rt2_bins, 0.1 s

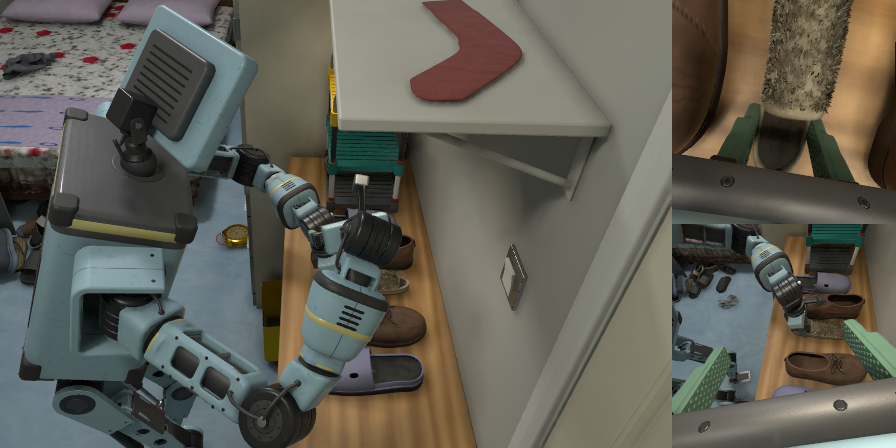R 444 -215 446, 5 81 -58, 99 3 12, 110. L 525 40 27, 28 -8 -96, -25 -97 1, 45. Base. Camera 181 -1005 1152, 23 73 -64, 96 -26 5

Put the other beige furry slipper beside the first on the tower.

0 128 128 128 128 128 128 0 127 129 138 127 128 128 172 128 128 128
